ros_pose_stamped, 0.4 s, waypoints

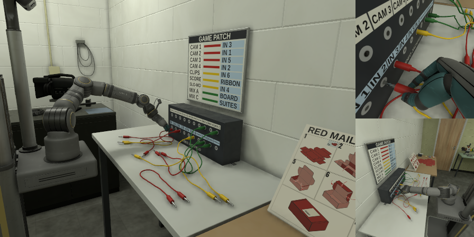R 613 88 73, 61 21 -76, -1 -96 -27, 5, tips 14 26 104, 13 49 106, 5 38 53. Base. Camera -21 -1065 459, 50 83 -24, 86 -51 1
pose: {position: {x: 0.6126, y: 0.0884, z: 0.0727}, orientation: {x: -0.938, y: 0.048, z: -0.319, w: 0.130}}
gripper: {position: 0.0046}
thumb: {thumb_x: 0.0142, thumb_y: 0.0261, thumb_z: 0.1041}
index: {index_x: 0.0132, index_y: 0.0487, index_z: 0.1058}
middle: {middle_x: 0.0054, middle_y: 0.0380, middle_z: 0.0526}
base: {forward: 0.0000, left: 0.0000, turn_left: 0.000}

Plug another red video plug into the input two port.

pose: {position: {x: 0.6141, y: 0.0890, z: 0.0727}, orientation: {x: -0.938, y: 0.049, z: -0.316, w: 0.132}}
gripper: {position: 0.0000}
thumb: {thumb_x: 0.0149, thumb_y: 0.0356, thumb_z: 0.1021}
index: {index_x: 0.0145, index_y: 0.0390, index_z: 0.1027}
middle: {middle_x: 0.0054, middle_y: 0.0375, middle_z: 0.0528}
base: {forward: 0.0000, left: -0.0002, turn_left: 0.000}
